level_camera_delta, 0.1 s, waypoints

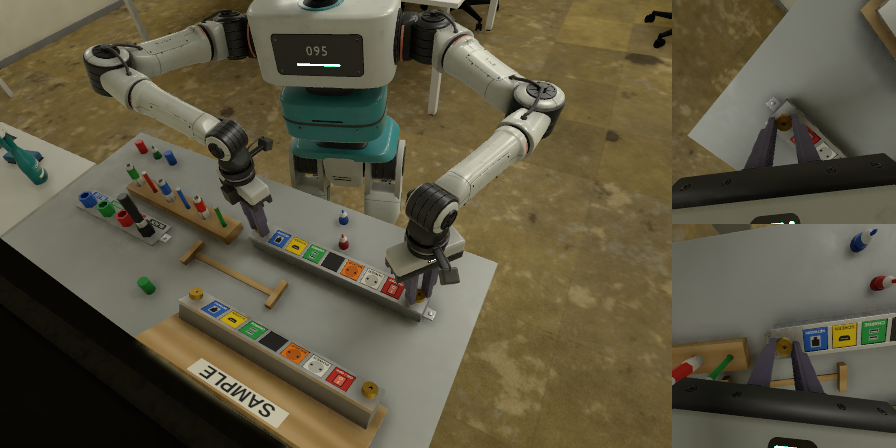R -248 708 591, -1 100 0, 69 0 -72, 26. L 103 707 392, 0 100 0, -92 0 -38, 26. Base. Camera 771, -7 77 64, 100 9 0

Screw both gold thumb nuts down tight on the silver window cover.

R503500500500533499474 L500500498499533500474 B500500500
